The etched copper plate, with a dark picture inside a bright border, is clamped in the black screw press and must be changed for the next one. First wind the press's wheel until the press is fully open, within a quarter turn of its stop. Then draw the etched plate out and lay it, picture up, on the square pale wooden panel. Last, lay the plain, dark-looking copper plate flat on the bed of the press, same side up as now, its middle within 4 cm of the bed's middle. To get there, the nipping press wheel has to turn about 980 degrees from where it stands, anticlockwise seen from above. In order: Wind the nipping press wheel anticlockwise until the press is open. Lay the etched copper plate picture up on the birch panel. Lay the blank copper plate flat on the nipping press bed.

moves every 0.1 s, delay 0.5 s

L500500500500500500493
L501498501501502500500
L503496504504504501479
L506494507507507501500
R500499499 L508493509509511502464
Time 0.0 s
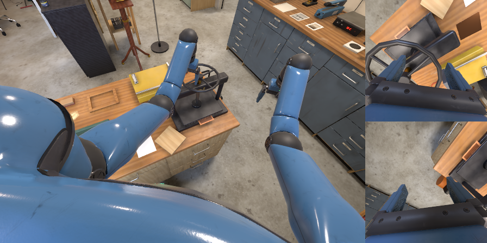C559 R604651369500600500406500535094e577614297 L503649407500600500406500535094e476613335

L510491509509513502500
L510489508509514503477
L510489505509515503500
L509490502509515503483
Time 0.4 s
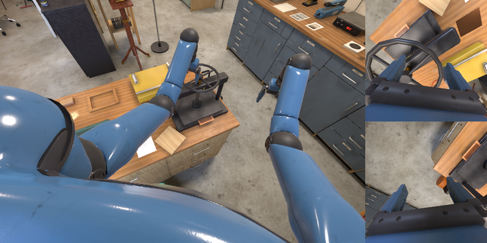C559 R604651369500600500406500535094e577614297 L504648408499600504408498539086e477613335

L509490500508515504500
L508491497507516505483
L507492494506516505500
L507494492505516505488
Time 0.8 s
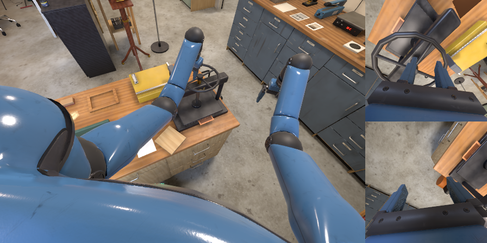C559 R604651369500600500406500535094e577614297 L508644412498598518418488556041e479614333

L507495490505516506500
L507496489505516506500
L506498487504515506500
L505500487504515507500
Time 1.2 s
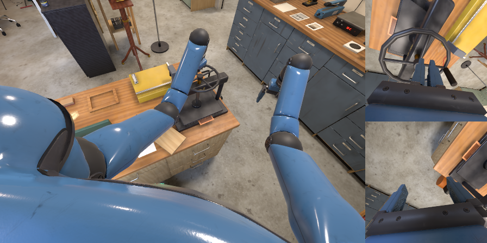C559 R604651369500600500406500535094e577614297 L512640412498595530435476572010e481617330

L505502486505516507500
L504503486505516507500
L505505487505515506500
L505507489505514506500
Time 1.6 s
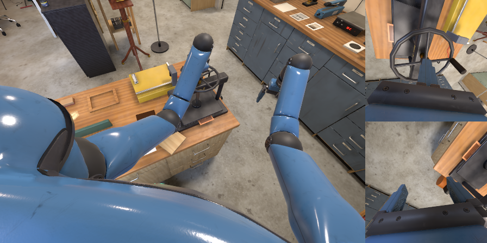C559 R604651369500600500406500535094e577614297 L515638407498593538457465583000e482622325

L503507491504512505500
L503505493503509504500
L502503496502505502500
hold
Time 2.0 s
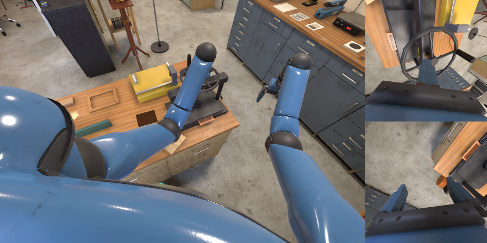C559 R604651369500600500406500535094e577614297 L517639401498589545482456588000e482627318

hold
L499501501
L499508504
L500517509
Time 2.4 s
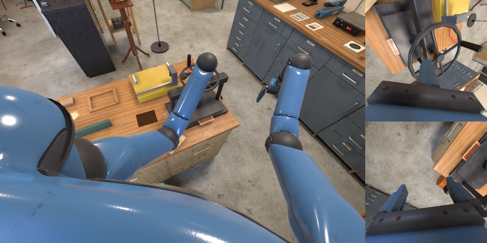C559 R604651369500600500406500535094e577614297 L519641398500587550499450587000e481632312

L500524513
L500527515
L501525513
L504519510
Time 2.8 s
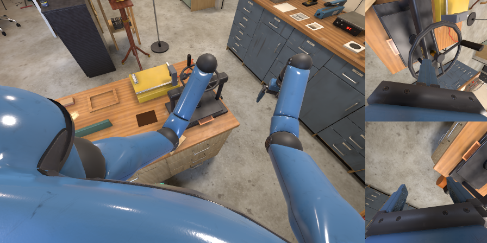C559 R604651369500600500406500535094e577614297 L519642398500586550500450586000e481633312

L509510505
L513502501
L516499501
L516499502
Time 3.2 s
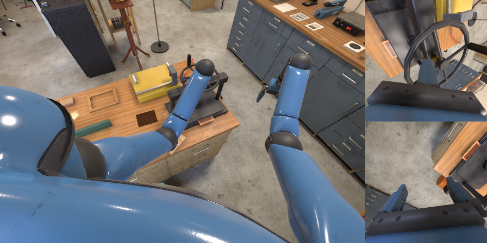C559 R604651369500600500406500535094e577614297 L519653404500587550500450587000e479633312

L514500504
L515499506
L518499509
R501501501 L521499513
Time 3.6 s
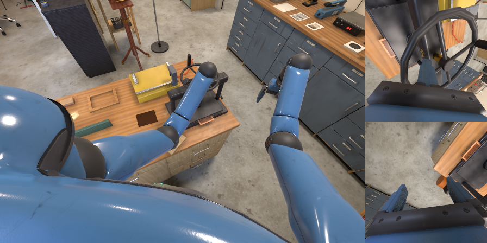C559 R604651369500600500406500535094e577614297 L523657406500586550500450586000e481632313

L522499519500501500500
R503501500 L521498525
R502500500 L514497534
R500500500 L504497540
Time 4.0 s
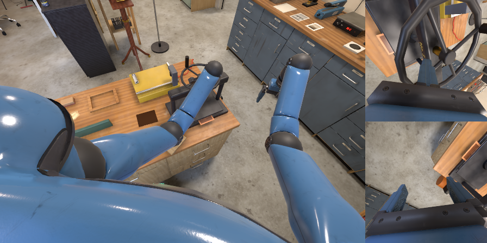C559 R604650369500600500406500535094e578614298 L529657409499587550499450587000e485628316

L491496542
L480496540
R500501502 L469496534
L461497523
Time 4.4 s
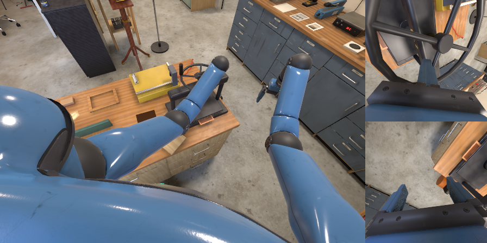C559 R604651370500600500406500535094e577614298 L536658418499587549500451587000e490619323

R499499501 L454498509
R497499500 L452499496
L455500483
R497499499 L462502471
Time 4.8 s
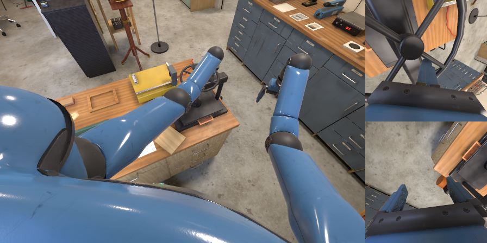C559 R603651370500600500406500535094e576614298 L531657433499587549500451587000e491603335

L473503461
L487503456
L504503455
L516504457
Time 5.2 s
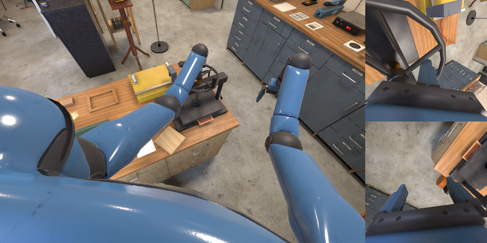C559 R603651370500600500406500535094e576614297 L514656435500586550500450586000e481612334

L528504464
R500498499 L536504473
R501499498 L543502485
L546501499
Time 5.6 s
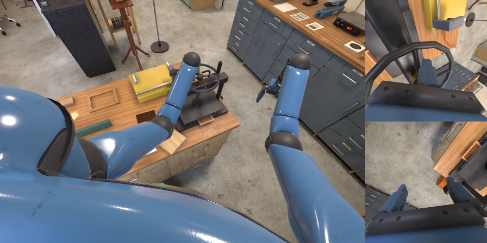C559 R603651369500600500406500535094e577614297 L507656419501586551499449586000e475628321

L545500513
L540499525
L529498535
L515497541
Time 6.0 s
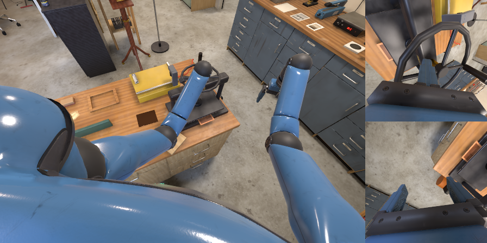C559 R604651369500600500406500535094e578614297 L520657408500586551499449586000e479632313

R498500501 L497497543
L484496542
R499500501 L472496535
R499500502 L462497527
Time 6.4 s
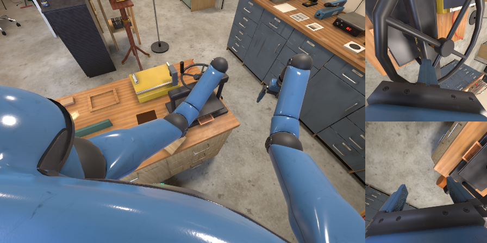C559 R604651369500600500406500535094e577614297 L535658416498587549500451587000e489622321

L455498515
L453499502
L455501487
L459502474
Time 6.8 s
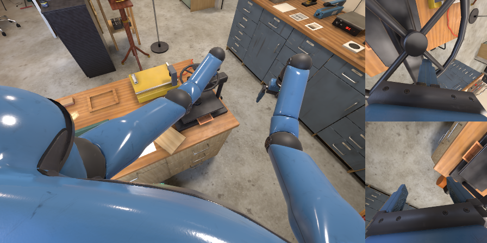C559 R603651370500600500406500535094e577614298 L533657432499587549500451587000e492604334

L469503463
L480504457
L497504455
R500499499 L511504455
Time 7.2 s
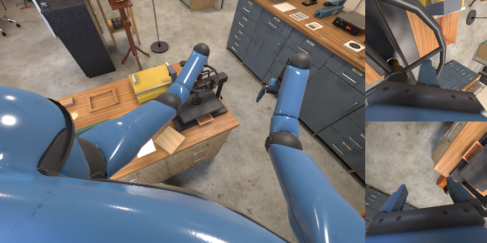C559 R603651370500600500406500535094e576614297 L515656436500586550500450586000e482609335

R500499499 L523504460
L533504467
L540503480
R502499498 L545502492
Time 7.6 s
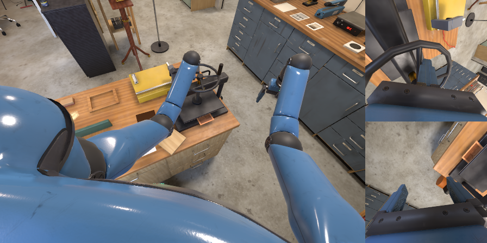C559 R603651369500600500406500535094e577614297 L507656421501586551499449586000e475627322

L546501506
L544500518
L534499530
L521498538
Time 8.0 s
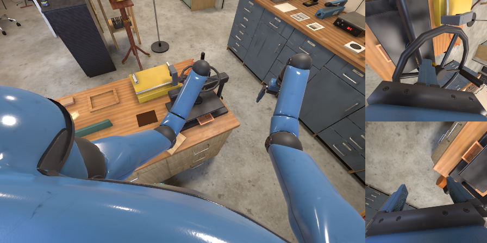C559 R604651369500600500406500535094e577614297 L518656408500586551499449586000e478633313

R499501501 L503498542
L490497543
R498500501 L477497539
L467497531
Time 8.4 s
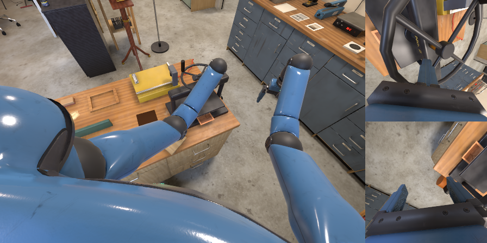C559 R604650369500600500406500535094e578614298 L534657414499587550500450587000e489623319

R499500502 L458498519
L454499508
L457501496
L463502488
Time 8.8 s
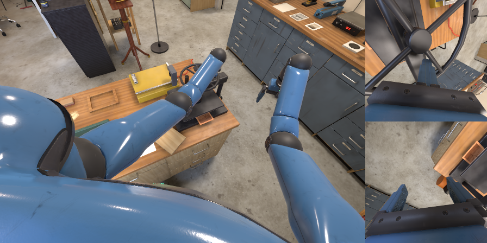C559 R603651370500600500406500535094e577614298 L534657431499587549500451587000e492606333

L471503483
L477503482
R500499499 L485504482
L489504483
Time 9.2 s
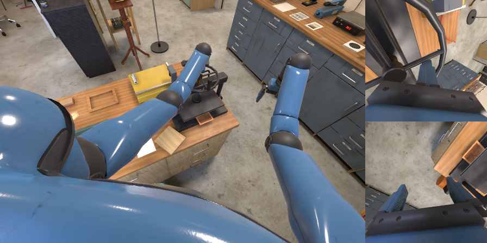C559 R603651370500600500406500535094e576614297 L518656437500587550500450587000e484607336

L492504485
L493504486
R498499500 L494504490
hold
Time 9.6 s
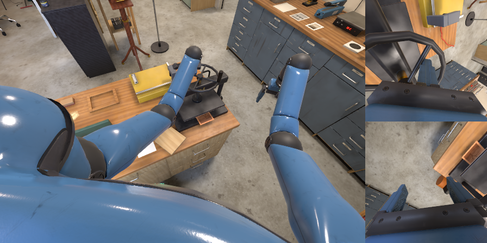C559 R603651370500600500406500535094e577614297 L508656431501586551500449586000e477619329

hold
hold
L498495497
R499499499 L499486496
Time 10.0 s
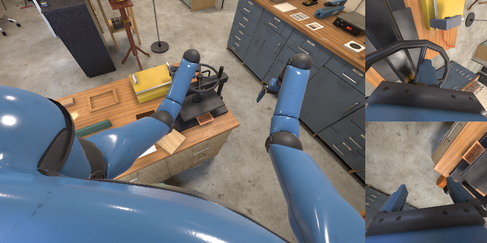C559 R604651369500600500406500535094e576614297 L506656426500586551500449586000e475624325

L500474489
L502467480500500500510
L508466476501499500507
L517470475503498500515
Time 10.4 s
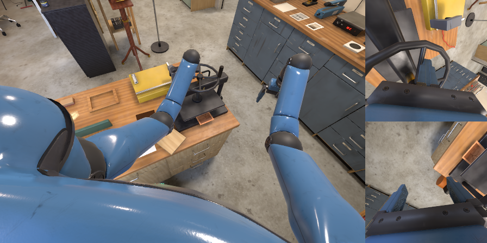C559 R603651370500600500406500535094e577614297 L506656426500586551500449586000e475625325

L530480475507497501500
L541490475509496501517
L546495475511496500500
R500500500 L546498474512495500523
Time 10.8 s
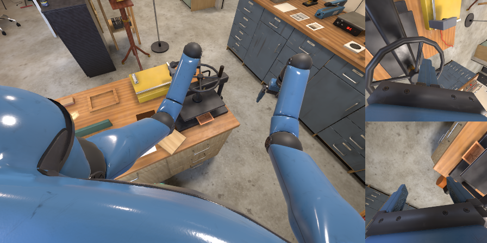C559 R604651369500600500406500535094e577614297 L507644420500586551500449586000e477625324

L542506472513495501500
L538515472514496501511
L530526472514496501500
L522533473515495501509
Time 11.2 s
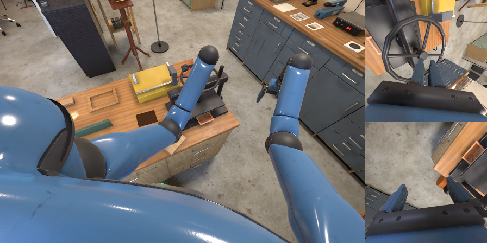C559 R604651369500600500406500535094e577614297 L522636410497580560496440580022e483628318

L512540475515496502500
L504544477514497503503
L498546479513497503500
L494546480512498503500
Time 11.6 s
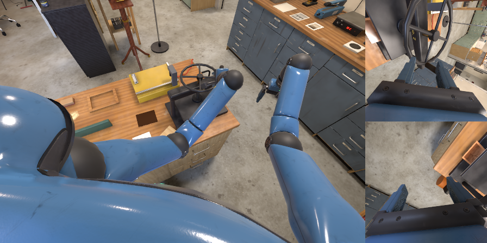C559 R603651369500600500406500535094e577614297 L539640398491566575491425565049e490632305

L491546480511500503500
L489545480511501503500
L489544480510502502500
L490541481508502501500
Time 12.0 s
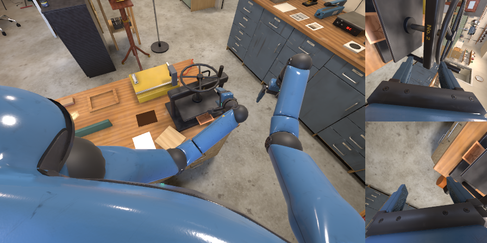C559 R604651369500600500406500535094e577614297 L544659387484547587491412547061e488639293

L492532485506502500500
L495521490504502500500
L497510495
hold
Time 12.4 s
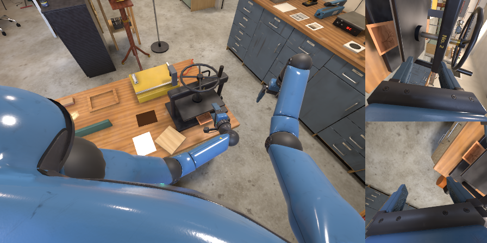C559 R604651369500600500406500535094e577614297 L540679378482531593495405530061e483643285

hold
R500500500 L500500500
R500504500e500504500 L500504500e501504500
R500511500e500512500 L500511500e501512500
